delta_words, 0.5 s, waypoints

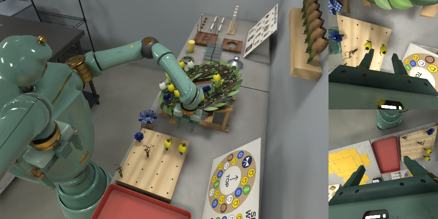R -273 539 285, 0 100 0, 35 0 94, 110. L 84 788 595, -5 100 2, 94 5 -33, 51. Base. Camera 971, -1 75 67, 100 1 0

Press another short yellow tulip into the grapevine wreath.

R right 0 L left 7 down 86 near 34 tipaway 0
